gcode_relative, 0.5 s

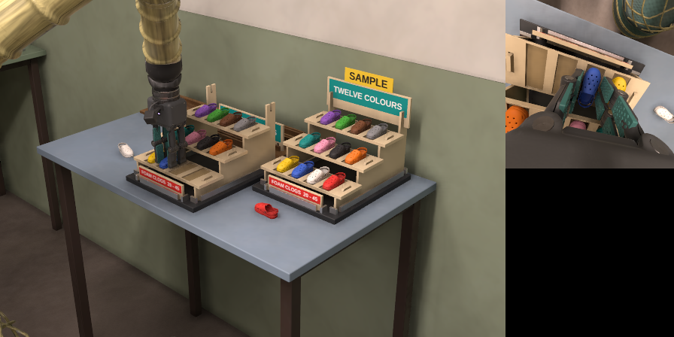R 586 -269 77, 0 0 -100, -13 99 0, 33. Base. Camera -283 -1617 793, 58 69 -43, 76 -65 -2

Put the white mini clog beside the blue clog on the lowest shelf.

G91 G1 X0.2 Y2.3 Z35.4 A0.0 B0.0 C-3.5 S32.7
